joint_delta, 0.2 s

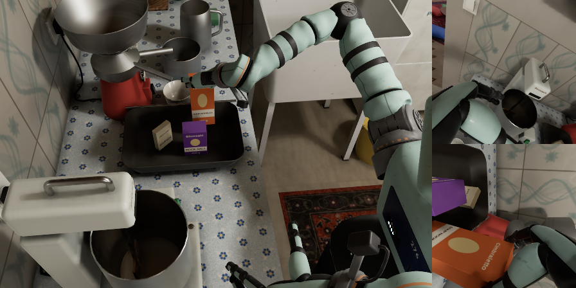R joints -35 112 44 114 71 -81 54, 493 -522 215, 0 -74 -67, 100 1 0, 64, tips 12 2 106, 18 79 106, 4 79 105. L joints 104 73 -32 122 -119 98 -70, 443 84 463, 20 -89 -40, -85 -37 39, 81, tips 13 10 103, 18 -89 104, 3 -89 105. Torso joints 182. Camera 525 281 950, -6 -62 -79, -100 9 0

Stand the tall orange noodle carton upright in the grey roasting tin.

R480512477506463525534485t501538496i498472498m500482498 L499501501501501500500500
